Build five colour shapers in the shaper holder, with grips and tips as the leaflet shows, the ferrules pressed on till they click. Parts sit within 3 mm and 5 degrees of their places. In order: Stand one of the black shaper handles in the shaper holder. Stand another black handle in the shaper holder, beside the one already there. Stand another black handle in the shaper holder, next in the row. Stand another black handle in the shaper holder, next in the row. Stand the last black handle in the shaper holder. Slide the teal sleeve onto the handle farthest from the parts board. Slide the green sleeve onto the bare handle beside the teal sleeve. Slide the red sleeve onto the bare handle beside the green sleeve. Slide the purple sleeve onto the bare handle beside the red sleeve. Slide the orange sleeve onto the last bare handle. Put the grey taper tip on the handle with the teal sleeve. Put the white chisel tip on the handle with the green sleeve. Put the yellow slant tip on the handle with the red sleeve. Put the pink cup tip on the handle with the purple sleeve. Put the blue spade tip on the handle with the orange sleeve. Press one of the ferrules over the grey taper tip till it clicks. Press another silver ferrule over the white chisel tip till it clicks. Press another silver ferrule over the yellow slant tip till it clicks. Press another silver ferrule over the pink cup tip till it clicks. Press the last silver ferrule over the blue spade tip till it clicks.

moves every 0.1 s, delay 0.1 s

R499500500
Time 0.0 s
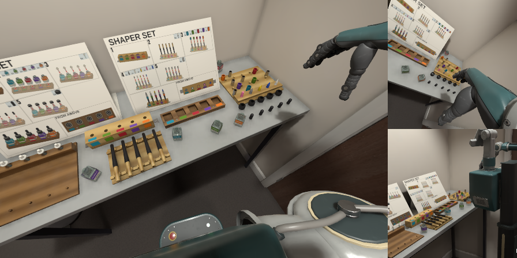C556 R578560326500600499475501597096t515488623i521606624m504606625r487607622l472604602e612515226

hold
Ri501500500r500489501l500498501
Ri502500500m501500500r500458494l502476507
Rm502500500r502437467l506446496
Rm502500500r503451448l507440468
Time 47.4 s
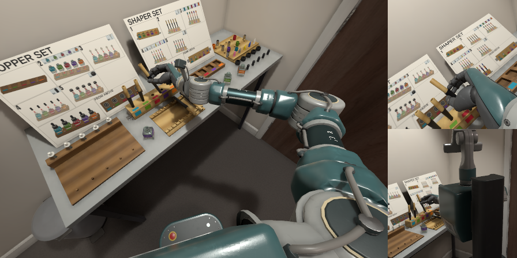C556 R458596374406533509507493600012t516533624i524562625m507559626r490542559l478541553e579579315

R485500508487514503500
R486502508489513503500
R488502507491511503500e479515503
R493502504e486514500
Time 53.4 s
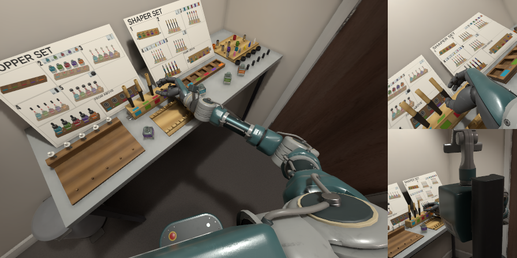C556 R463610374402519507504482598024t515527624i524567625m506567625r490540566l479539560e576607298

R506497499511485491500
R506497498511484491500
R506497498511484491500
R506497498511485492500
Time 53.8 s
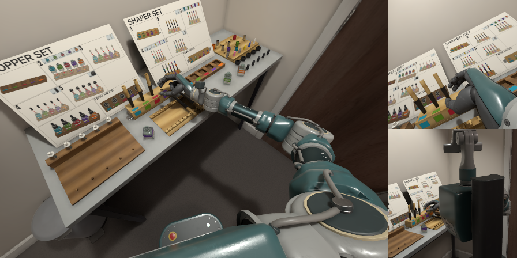C556 R466610373405531490480468593025t515527624i524567625m506567625r490540566l479539560e580596305

R506497498511485492500e499485510
R506497497511485491500
R505498497512484491500
R505498497512484491500
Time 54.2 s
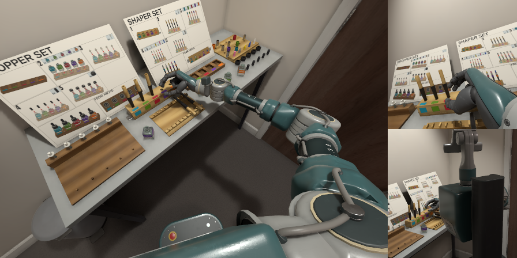C556 R469609372413544477457458580025t515527624i524567625m506567625r490540566l479539560e581589309

R504498497511485491500
R505497497511485491500
R505497497511485491500
R505498497511485491500
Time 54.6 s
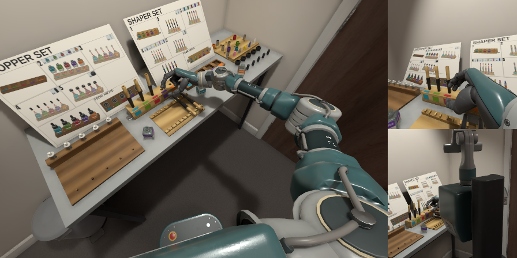C556 R472609371426559468436453561025t515527624i524567625m506567625r490540566l479539560e578583314

R505498496511484491500
R504498496511484491500
R504498496511485491500
R504499496511485492500
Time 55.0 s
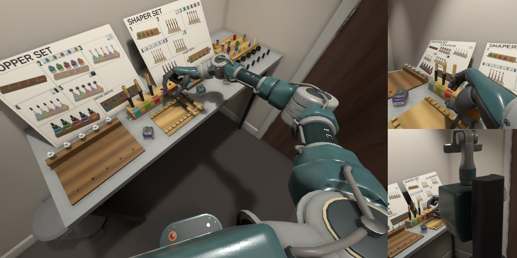C556 R475609370441572463420454538025t515527624i524567625m506567625r490540566l479539560e574578318

R505499495511485492500
R505500495511484491500
R504500495512484491500
R504500495512485491500
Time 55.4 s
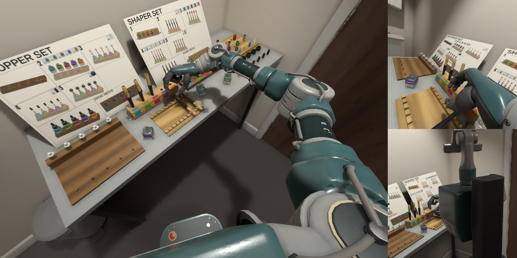C556 R478610369458584465409460513025t515526624i524567625m506567625r490540566l479539560e570573321

R504501495511485491500
R505501495511485491500
R505501495511485491500
R505501494511485491500
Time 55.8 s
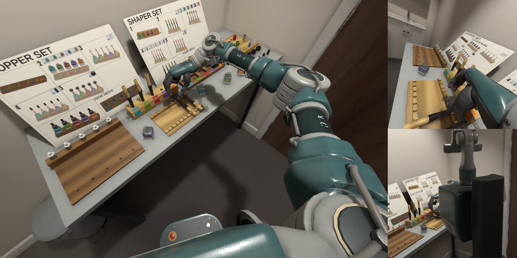C556 R481611368476593472405472488025t515527624i524567625m506567625r490540566l479539560e566568324

R504502494511484491500
R504503494511484491500
R504504494511485491500
R505504494511485492500
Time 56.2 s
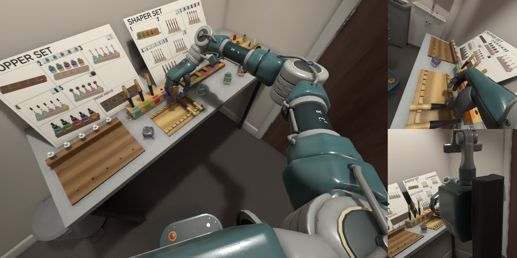C556 R484612366492598484408487464025t515527624i524567625m506567625r490540566l479539560e562564326

R506505494512485492500
R505506494512485491500
R505507494511485491500
R504508494510486492500
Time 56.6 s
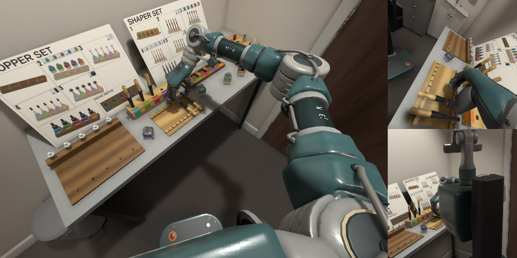C556 R486615365506600500417505445025t515527624i524567625m506567625r490540566l479539560e561560326

R504507494509488493500
R503505496506491495500
hold
R500500498501499499500
